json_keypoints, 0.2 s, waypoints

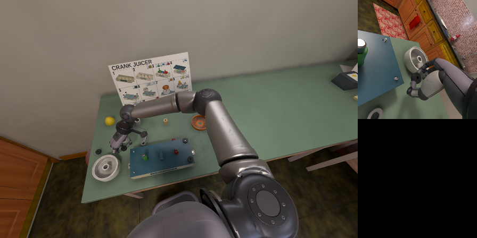R 424 122 64, 1 0 -100, -34 94 0, 12, tips 14 22 91, 14 55 92, 5 38 53, -8 35 47. Base. Head -22 55. Camera 118 -28 631, 53 -21 -82, -37 -93 0
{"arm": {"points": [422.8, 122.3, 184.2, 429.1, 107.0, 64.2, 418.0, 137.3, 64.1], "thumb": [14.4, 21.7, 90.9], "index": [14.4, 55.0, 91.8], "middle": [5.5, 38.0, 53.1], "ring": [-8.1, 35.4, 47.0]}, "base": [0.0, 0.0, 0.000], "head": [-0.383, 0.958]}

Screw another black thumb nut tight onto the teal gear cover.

{"arm": {"points": [402.1, 90.0, 198.2, 407.5, 81.3, 78.2, 396.0, 97.7, 78.2], "thumb": [14.6, 29.1, 87.5], "index": [15.7, 45.9, 88.2], "middle": [5.5, 38.0, 53.0], "ring": [-8.1, 34.6, 47.8]}, "base": [0.2, 0.7, -0.001], "head": [-0.381, 0.957]}
